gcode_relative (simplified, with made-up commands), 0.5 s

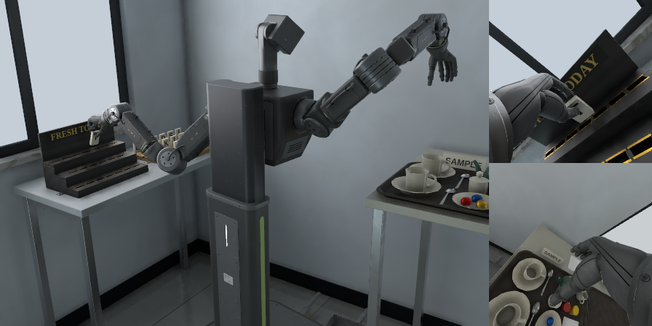R 359 -439 420, 0 0 -100, 100 0 0, 81, tips 13 -10 103, 18 89 104, 3 90 105, -11 90 102, -24 88 86. L -209 726 164, -15 45 -88, 11 -88 -47, 6, tips 13 -30 104, 20 -49 105, 5 -49 105, -8 -35 48, -18 -34 43. Base. Camera -1222 -1163 713, 67 67 -32, 70 -71 -3

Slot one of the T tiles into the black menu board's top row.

T1 G91 G1 X-0.7 Y-0.2 Z0.1
T2 G91 G1 X-111.3 Y-10.1 Z-7.3 A-0.5 B0.9 C0.4 S0.0
T2 M100 (ring) -0.4 -0.9 -1.2
